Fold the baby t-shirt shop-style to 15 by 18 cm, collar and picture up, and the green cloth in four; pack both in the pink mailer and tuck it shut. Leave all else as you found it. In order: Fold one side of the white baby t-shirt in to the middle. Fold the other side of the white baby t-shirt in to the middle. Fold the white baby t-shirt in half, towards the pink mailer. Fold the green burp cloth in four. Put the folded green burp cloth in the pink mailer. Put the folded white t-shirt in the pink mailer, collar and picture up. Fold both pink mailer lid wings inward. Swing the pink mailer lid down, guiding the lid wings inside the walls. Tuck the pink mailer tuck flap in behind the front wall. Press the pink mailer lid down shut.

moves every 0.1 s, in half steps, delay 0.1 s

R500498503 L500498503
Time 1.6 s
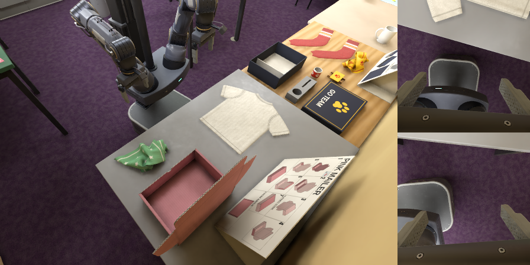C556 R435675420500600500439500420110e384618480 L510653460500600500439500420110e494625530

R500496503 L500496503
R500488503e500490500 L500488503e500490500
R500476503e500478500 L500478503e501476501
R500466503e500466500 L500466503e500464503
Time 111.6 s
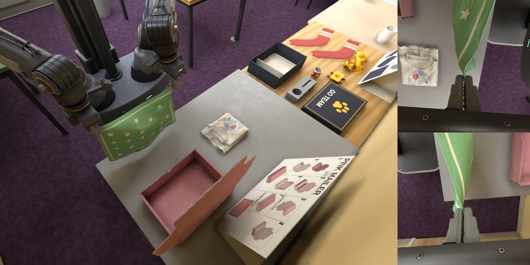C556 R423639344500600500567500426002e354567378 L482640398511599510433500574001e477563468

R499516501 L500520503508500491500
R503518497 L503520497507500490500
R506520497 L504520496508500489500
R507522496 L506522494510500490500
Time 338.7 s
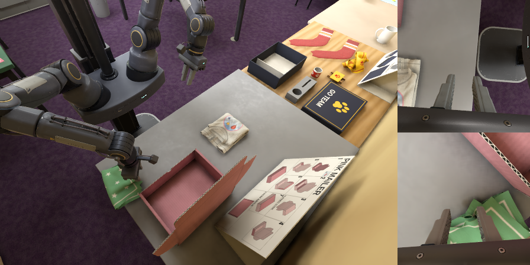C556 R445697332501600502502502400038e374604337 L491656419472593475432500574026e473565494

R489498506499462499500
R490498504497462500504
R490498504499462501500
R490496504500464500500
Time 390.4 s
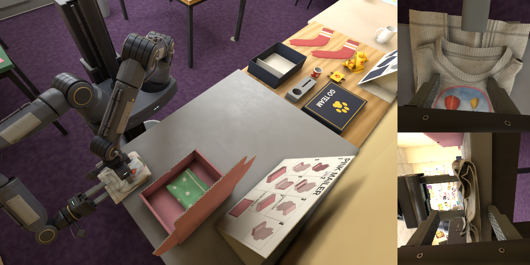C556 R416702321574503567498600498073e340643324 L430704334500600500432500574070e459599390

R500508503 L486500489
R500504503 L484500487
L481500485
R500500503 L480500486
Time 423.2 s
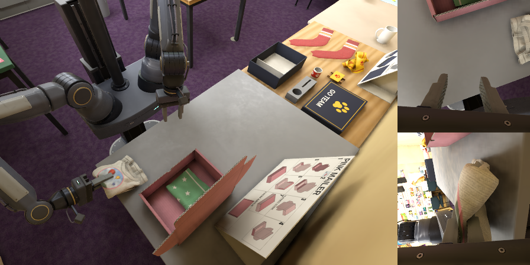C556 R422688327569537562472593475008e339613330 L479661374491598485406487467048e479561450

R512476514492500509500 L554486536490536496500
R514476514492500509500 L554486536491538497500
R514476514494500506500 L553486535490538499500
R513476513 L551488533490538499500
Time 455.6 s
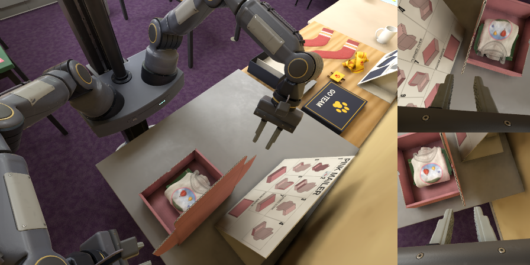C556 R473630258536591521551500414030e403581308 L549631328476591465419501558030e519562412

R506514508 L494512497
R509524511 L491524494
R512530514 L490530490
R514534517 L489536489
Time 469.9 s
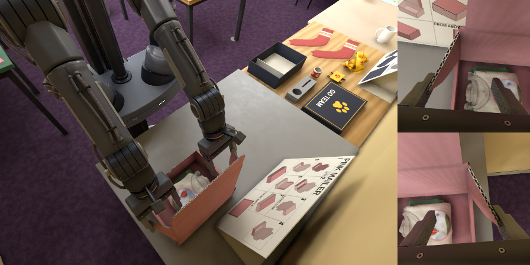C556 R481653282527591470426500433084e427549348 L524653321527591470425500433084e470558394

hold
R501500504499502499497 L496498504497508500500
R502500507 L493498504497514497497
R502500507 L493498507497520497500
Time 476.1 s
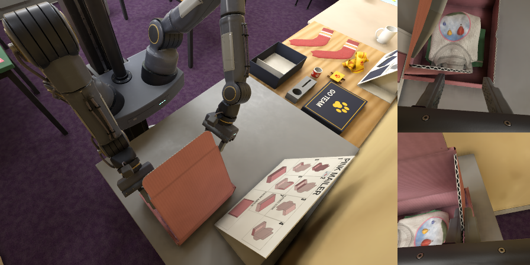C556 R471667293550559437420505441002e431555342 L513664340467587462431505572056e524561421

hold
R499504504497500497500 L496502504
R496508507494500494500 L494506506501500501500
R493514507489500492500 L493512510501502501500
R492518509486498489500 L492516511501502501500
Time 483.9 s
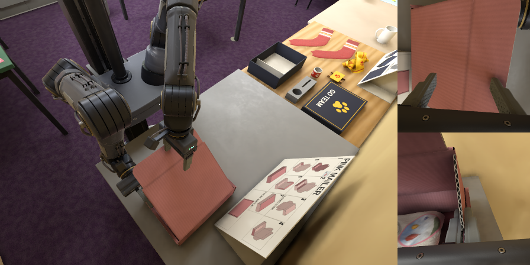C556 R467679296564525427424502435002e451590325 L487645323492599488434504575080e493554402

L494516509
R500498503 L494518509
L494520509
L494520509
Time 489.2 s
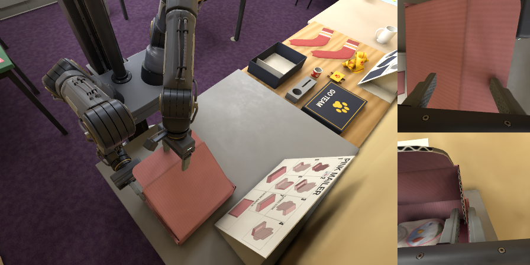C556 R462672301565511425424501434012e451597323 L485649325492599488434504575080e493555402

hold
hold
R499498501500500500493
hold
hold
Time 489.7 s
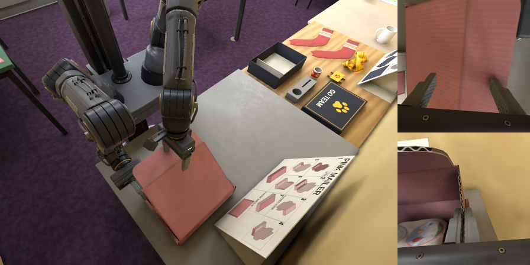C556 R462672301565511425425501434002e451597323 L485649325492599488434504575080e493555402

hold
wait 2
L499502504
L499504504
L497510506
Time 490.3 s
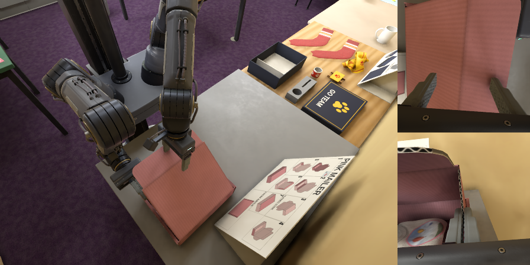C556 R462672301566511425425501434002e451597323 L485649325492599488433504575080e493555402

L496514507
L496516507
L497516506500500497500
L497518506497500494500
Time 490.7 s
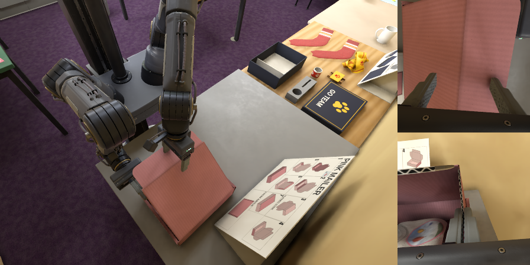C556 R462672301566511425425501434002e451597323 L485652325492599488433504574080e493555401

L497518506494500494500
L499516504493498496500
L500516503494498494500
L501518501493500493500
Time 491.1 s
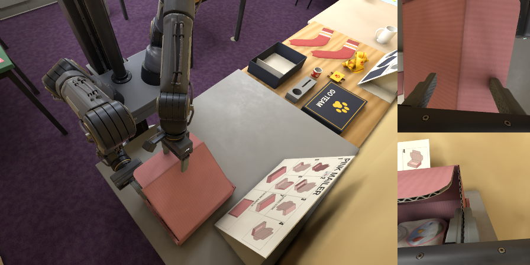C556 R462672301566510425425500434002e452598322 L484655326495599484433508574080e491555401

L503518500493500493500
L503518500493498493500
L504516499493498493500
L504516499493500493500
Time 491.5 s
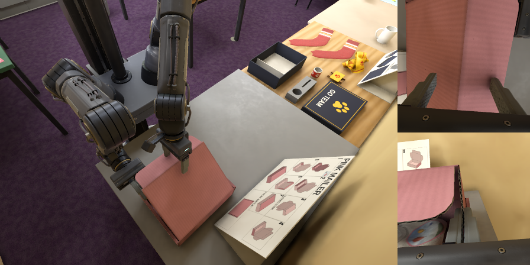C556 R462672301566510425425501434002e452598322 L485657325499598480433514573080e489554401

R500498503 L506516497493500493500
L506514497494500494500
L506512497494498494500
L506512497494498494500
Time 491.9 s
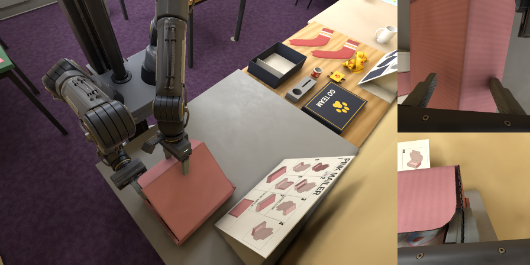C556 R462672301565510425425501434002e452598322 L486660324503597477433519572080e488554400

L506510497494500494500
L504508499496500496500
L504504499
L503504500497500497500
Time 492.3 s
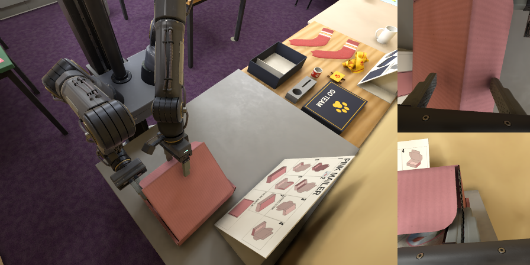C556 R462672301565510425425501434002e451597322 L486661324505596474433523571080e486554399

hold
hold
hold
L500500503497500503500
L499496504497500506500
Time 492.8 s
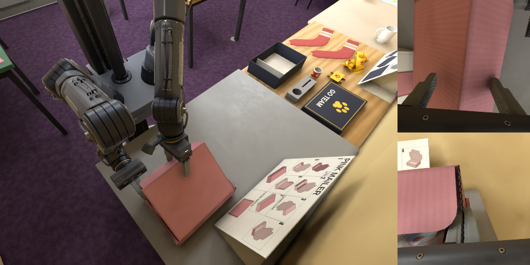C556 R462672301565511425424501434002e451597323 L487661323506596474433524571080e486554399

L497492506497500509500
L496490507497502511500
L496490507497502514500
L496488507497502514500
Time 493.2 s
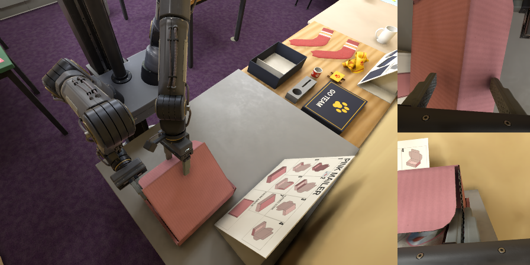C556 R462672301565511425424501435002e451597323 L486660324500596473432520571080e490554401

L496486507497502514500
R500498503500500500511 L496486507499502513500
L496486504499502513500
L497486503497502511500
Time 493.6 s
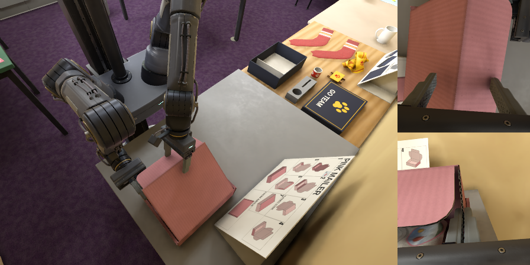C556 R462672301565511425424500435002e451597323 L485658326490596472432514572080e496554404

L497488503497502509500
R497500503 L497492503499502507500
R494502506506498506500 L500496503499500504500
R489504511510498510500
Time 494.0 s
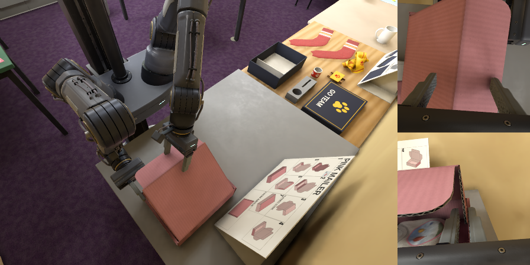C556 R462672301565511425424500435013e451597323 L485655326483594471432510573080e501554406

R483504517513498513500
R478506520513498513503
R480506517516498513500
R483506512516498513500
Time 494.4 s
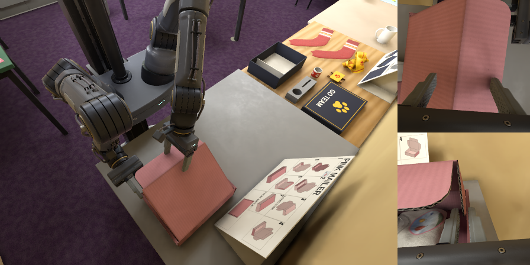C556 R459674304565523427425500433013e450592324 L485655326482594471432510572080e501554407

R479500499513498513500
R471494483510500510500
R460486467509500508500
R453484460509500508500 L499498501
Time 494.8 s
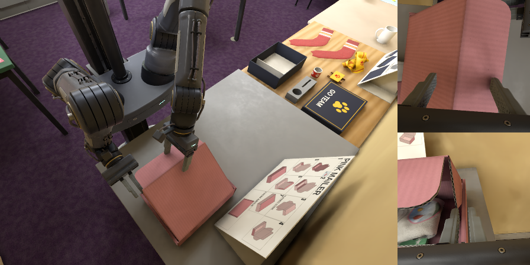C556 R454674303563534431426500433016e447584325 L485655326482594471432510572080e501554407

R454482461509500508500
R463482467510500510500e463442517
R478482473512498514500
R491482477514498517497
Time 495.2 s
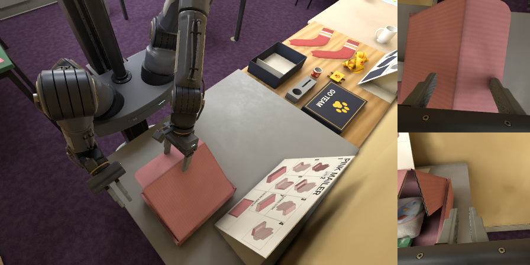C556 R446671295561543433426500432016e438574325 L485655326483594471432510572080e501554407

R504482476514498517500
R509480470514498520500
R517482466514496520500
R522482463516498518500
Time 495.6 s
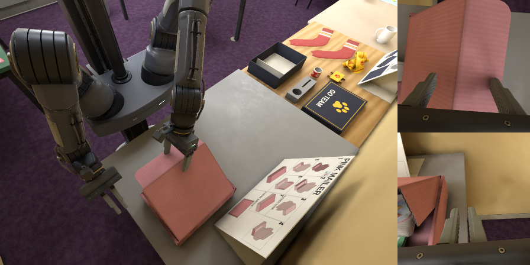C556 R446668290556556439428498431013e432559336 L485655326483594471432510572080e501554407

R525484460516498518500
R526486461514498520497e475476523
R526490464516496521500e473484510
R528494469514496520500e465490493
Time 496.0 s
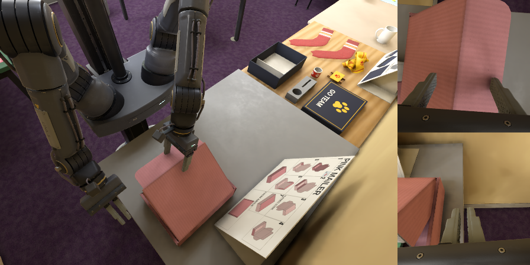C556 R450665282550568446429497429010e425552342 L485655326483594471432510572080e501554407

R524496473512490517500e453498477
R525496477507482513500e459504471
R527496476506478511500e484510476
R532498478506476511500
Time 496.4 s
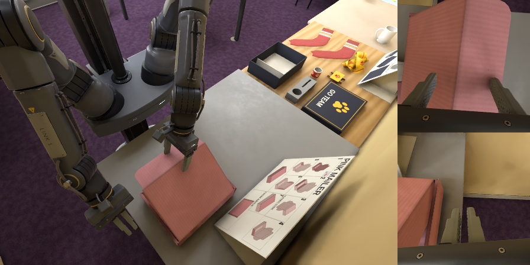C556 R456664275544579457436494424010e417551339 L485655326483594471432510572080e501554407

R535500481507474513503
R539500482509474514503
R544500484507474515503
R544500487506474514503
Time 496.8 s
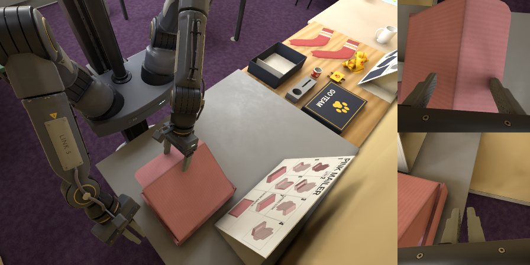C556 R464664270543584469451493413010e426554338 L485655326483594471432510572080e501554407

R544498487507472513495
R542498488507474513500
R542498491507474513500
R544498495507474513500
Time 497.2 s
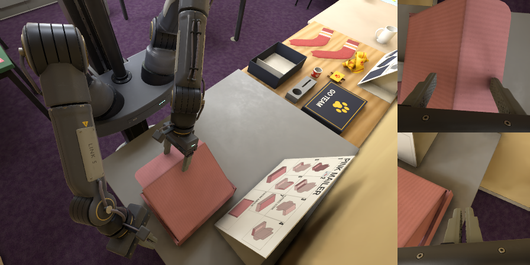C556 R472664266540590481469494405005e437561338 L485655326483594471432510572080e501554407

R538498498507474513500
R537498502507474513500
R535500504507472510504
R534502508504472501504
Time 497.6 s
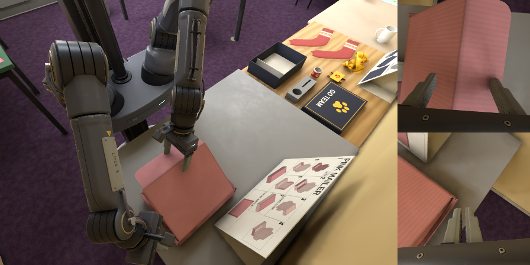C556 R481664266533594493488497401005e444569336 L485655326483594471432510572080e501554407

R534506514503472497504
R537508519503472494504
R544514523503472494497
R546518525501474493500
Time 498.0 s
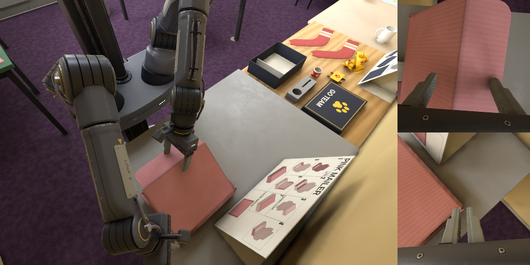C556 R488665268534594503508500400009e446573333 L485655326483594471432510572080e501554407

R547520526501472493491
R546520528503472494500
R547522529503472494500e508534483
R544522529503474494500
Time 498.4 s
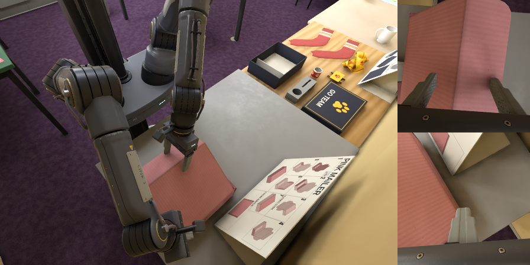C556 R498669273536593511528501404000e449579330 L485655326483594471432510572080e501554407

R543522528503472494500
R539520526503472494500
R533518524503472494500
R529516522503472494500
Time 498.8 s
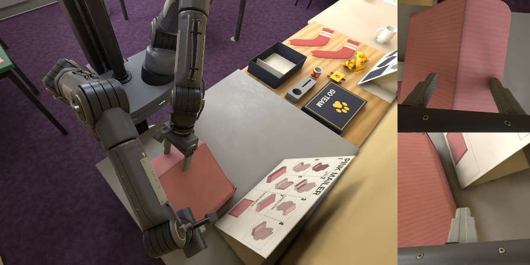C556 R507674278536591520546502411000e451586328 L485655326483594471432510572080e501554407

R523512517503472494500
R514508511503472494500
R507504507503480494500
R501500504501490496500
